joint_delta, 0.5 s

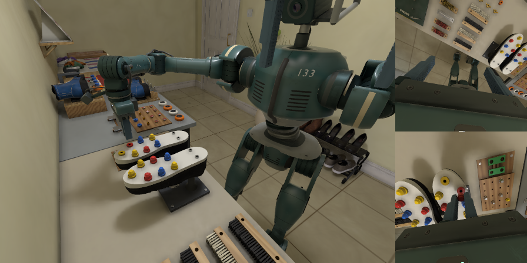R joints 93 56 -84 91 -87 99 51, 491 -319 198, 0 1 -100, -27 -96 -1, 15. L joints 148 15 -130 60 -34 105 -148, 470 151 482, 0 0 -100, 0 -100 0, 110. Torso joints 369. Base. Camera 728 203 527, -63 -58 -52, -68 74 1

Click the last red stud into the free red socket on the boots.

R484503496505491482500485 B500500500
